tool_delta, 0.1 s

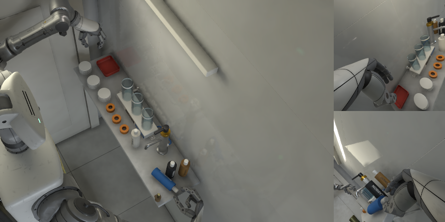R 185 1578 521, -74 0 67, 66 -19 73, 28, tips 15 29 134, 25 72 135, 6 74 135, -10 43 71. L -210 1349 1099, 0 100 0, -99 0 -13, 36, tips 14 -24 134, 25 -77 136, 7 -76 135, -11 -43 71. Base. Camera 1600, 7 86 50, 100 -8 0

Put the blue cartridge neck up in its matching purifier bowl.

R497500515500500500493t500503500i500495500m500496500r500500500 L500500500500500500501t500500500m500501500r500500500 B500500500
